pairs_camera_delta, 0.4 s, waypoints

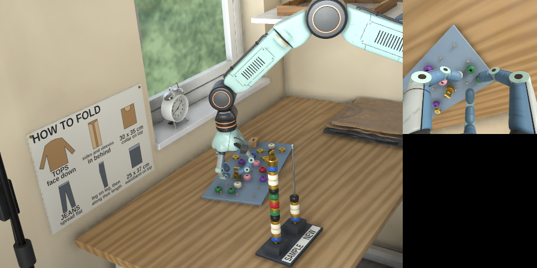R 90 120 1559, 12 91 39, -99 9 8, 34, tips 0 -25 132, 22 12 132, -22 13 132. Base. Camera 817, -10 -91 -40

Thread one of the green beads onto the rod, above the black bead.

position x=-4 y=+19 z=+16 rotation rx=+0.3 ry=+0.3 rz=+0.6 grip=+1 thumb thumb_x=+0 thumb_y=+0 thumb_z=+0 index index_x=+1 index_y=+0 index_z=+0 middle middle_x=+0 middle_y=+0 middle_z=+0 | base forward=+0 left=+0 turn_left=+0.0
